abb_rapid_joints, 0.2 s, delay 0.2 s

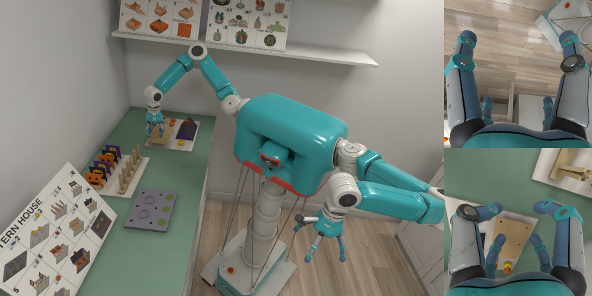R joints 39 126 -71 112 -66 55 -103, 242 -608 141, 0 0 -100, 12 -99 0, 59, tips 0 -36 123, 36 0 123, 0 36 123, -36 0 123. L joints 79 83 -58 118 -74 97 -35, 385 327 265, 0 0 -100, 0 -100 0, 126, tips 0 73 123, 73 0 123, 0 -73 123, -73 0 123. Torso joints 457. Base. Camera 996 384 934, -66 -48 -58, -64 76 10
T_ROB_R: MoveAbsJ [38.9,125.6,-71.3,111.9,-66.3,55.0,-103.4], vmax, fine, tool0;
T_ROB_R: g_MoveTo 59.2;
T_ROB_R: Set_thumb [0.0,-36.4,122.8];
T_ROB_R: Set_index [36.2,0.0,122.9];
T_ROB_R: Set_middle [0.0,36.2,122.9];
T_ROB_R: Set_ring [-36.2,0.0,122.9];
T_ROB_L: MoveAbsJ [78.9,82.8,-57.7,117.8,-73.9,97.2,-35.2], vmax, fine, tool0;
T_ROB_L: g_MoveTo 126.1;
T_ROB_L: Set_thumb [0.0,72.7,123.1];
T_ROB_L: Set_index [72.8,0.0,123.1];
T_ROB_L: Set_middle [0.0,-72.8,123.1];
T_ROB_L: Set_ring [-72.8,0.0,123.1];
Set_torso [457.3];
Set_base [0.0,0.0,0.0];

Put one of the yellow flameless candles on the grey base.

T_ROB_R: MoveAbsJ [36.5,129.8,-79.4,107.5,-58.8,49.6,-100.8], vmax, fine, tool0;
T_ROB_R: g_MoveTo 59.7;
T_ROB_R: Set_thumb [0.0,-36.6,122.8];
T_ROB_R: Set_index [36.6,0.0,122.8];
T_ROB_R: Set_middle [0.0,36.6,122.8];
T_ROB_R: Set_ring [-36.6,0.0,122.8];
